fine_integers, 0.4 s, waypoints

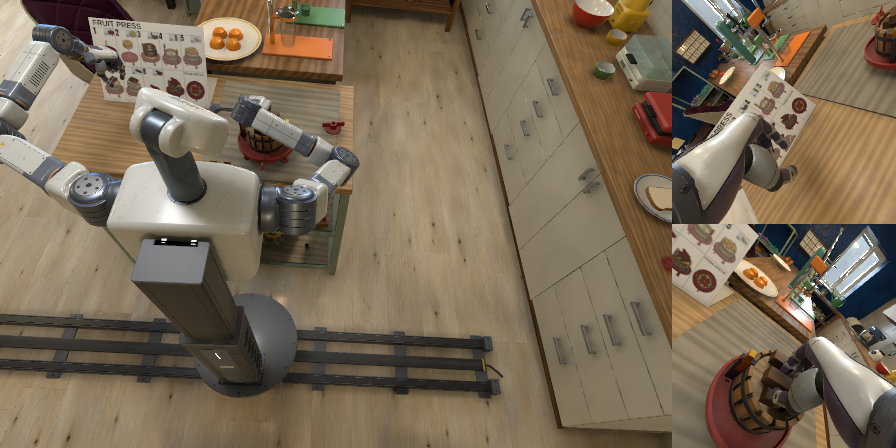R 563 -57 1040, 19 -4 -98, 98 -5 19, 12, tips 15 27 124, 15 66 126, 7 43 65, -10 42 58, -22 41 53. L 620 400 1122, 0 0 -100, -87 50 0, 16, tips 15 -25 124, 15 -69 126, 6 -44 74, -10 -40 66, -21 -39 59. Base. Camera -428 -269 2023, 51 -6 -86, 2 -100 8
56316,-5738,103964,21589,20465,1607,1236,1521,2716,12401,1543,6576,12556,674,4329,6542,-973,4160,5848,-2190,4076,5298,62001,40029,112181,-15717,27189,-9,1606,1503,-2520,12428,1484,-6899,12560,617,-4355,7418,-972,-3999,6596,-2146,-3877,5948,0,0,0

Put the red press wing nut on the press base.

56566,-5910,105545,21593,20466,1609,1202,1518,2679,12482,1540,6637,12556,577,4318,7216,-979,4089,6325,-2177,4062,5721,62015,40025,112180,-15572,27295,17,1550,1450,-2465,12429,1473,-6931,12554,669,-4250,7332,-976,-3993,6589,-2126,-3872,5950,0,0,-2
